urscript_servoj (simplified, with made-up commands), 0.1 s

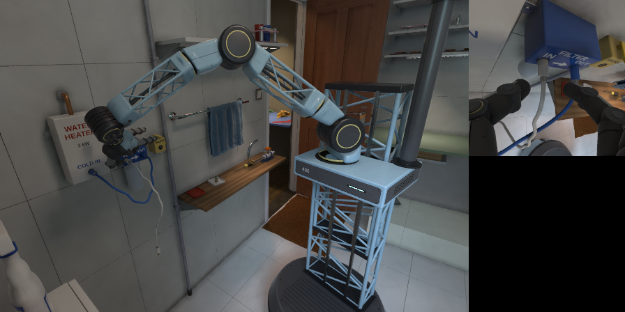R joints 31 47 15 75 115 -76 -13, 728 -512 1139, -28 -71 -64, -85 -11 51, 44, tips 0 -35 176, 30 123 158, 0 32 178, -30 123 159. Torso joints 566. Base. Camera 914 478 1467, -55 -75 -36, -80 60 -4
servoj([0.5496, 0.8275, 0.2595, 1.3009, 2.0141, -1.3241, -0.2313])
rq_move(182)
set_thumb([0.000, -0.035, 0.176])
set_index([0.030, 0.123, 0.158])
set_middle([0.000, 0.032, 0.178])
set_ring([-0.030, 0.123, 0.159])
set_torso([0.566])
set_base([0.000, 0.000, 0.0000])

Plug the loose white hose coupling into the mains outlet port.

servoj([0.5793, 0.7602, 0.2805, 1.3744, 2.1159, -1.3293, -0.0808])
set_thumb([0.000, -0.035, 0.175])
set_index([0.030, 0.125, 0.156])
set_ring([-0.030, 0.125, 0.156])
set_base([0.000, 0.000, 0.0001])
